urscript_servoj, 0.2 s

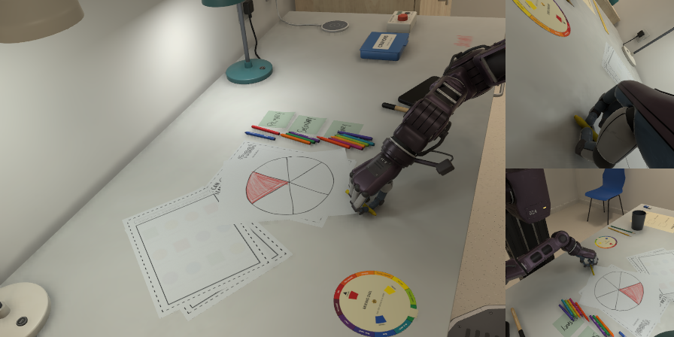R joints 44 32 -75 125 -157 67 -150, 401 40 740, 20 0 -98, 57 81 12, 0, tips 15 28 90, 16 45 91, 5 36 59, -8 34 53, -18 33 48. Torso joints 552. Camera 219 715 1382, 42 -68 -60, -89 -44 -13
servoj([0.7760, 0.5558, -1.3108, 2.1779, -2.7479, 1.1683, -2.6226])
rq_move(255)
set_thumb([0.015, 0.028, 0.090])
set_index([0.016, 0.045, 0.091])
set_middle([0.005, 0.036, 0.059])
set_ring([-0.008, 0.034, 0.053])
set_little([-0.018, 0.033, 0.048])
set_torso([0.552])

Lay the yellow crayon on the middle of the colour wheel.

servoj([0.7927, 0.5563, -1.3118, 2.1896, -2.7356, 1.1806, -2.6146])
set_thumb([0.015, 0.032, 0.089])
set_index([0.016, 0.042, 0.090])
set_middle([0.005, 0.036, 0.057])
set_ring([-0.008, 0.034, 0.051])
set_little([-0.018, 0.033, 0.046])
